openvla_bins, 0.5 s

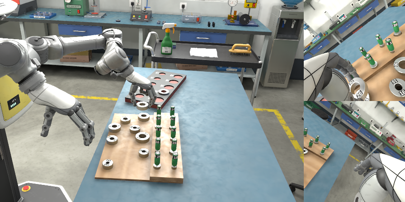R -222 86 761, -4 89 46, 99 10 -12, 104, tips 9 -10 133, 25 112 135, 7 113 135, -11 113 131. L -42 13 1274, 0 89 45, -100 -3 8, 46, tips 13 -19 134, 26 -80 136, 7 -82 136, -11 -47 60. Base. Camera 694, 3 -89 -46

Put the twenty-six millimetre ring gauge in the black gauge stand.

128 128 128 128 128 128 255 128 128 128 128 128 128 128 128 128 128 128 128 163 89 206 130 100 114 76 128 128 128 128 128 128 128 128 128 128 128 128 128 128 128
